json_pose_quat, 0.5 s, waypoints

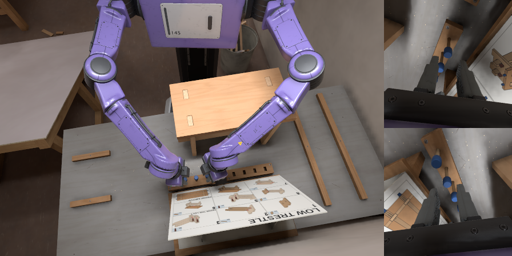R 603 -14 131, -1 22 -98, -100 -1 0, 32. L 585 78 133, 9 -20 -98, 91 42 -1, 33. Base. Camera 775 63 1031, -39 -6 -92, -6 100 -4
{"right": {"position": [0.603, -0.014, 0.131], "rotation": [0.077, -0.707, 0.699, 0.079], "gripper": 0.032}, "left": {"position": [0.585, 0.078, 0.133], "rotation": [0.091, 0.535, 0.838, -0.063], "gripper": 0.033}, "base": [0.000, 0.000, 0.000]}

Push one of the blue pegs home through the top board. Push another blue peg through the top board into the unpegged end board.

{"right": {"position": [0.603, -0.012, 0.094], "rotation": [0.078, -0.707, 0.699, 0.078]}, "left": {"position": [0.584, 0.078, 0.095], "rotation": [0.097, 0.536, 0.837, -0.062]}}
